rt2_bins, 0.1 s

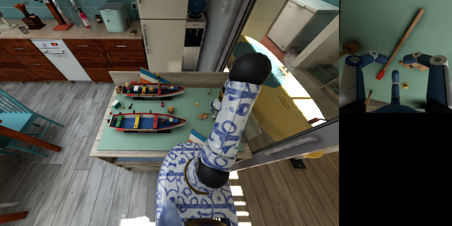R 458 -181 903, -1 0 -100, 3 100 0, 38, tips 0 -27 132, 23 13 132, -24 14 132. Base. Head 0 57. Camera 10 151 1594, 55 0 -84, 0 -100 0

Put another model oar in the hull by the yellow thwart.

0 127 128 120 128 128 128 196 128 132 128 125 126 128 131 126 128 128 128 128 128 128
